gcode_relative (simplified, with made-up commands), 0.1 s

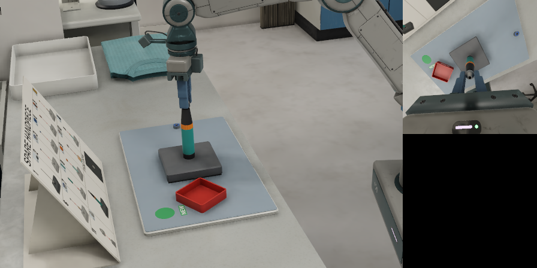R 633 -65 191, 0 0 -100, -19 -98 0, 21. Base. Camera 529 1363 852, 4 -88 -47, -100 -2 -5

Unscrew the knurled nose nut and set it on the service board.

G91 G1 X-0.1 Y0.7 Z-0.1 A0.0 B0.2 C4.0 S0.4
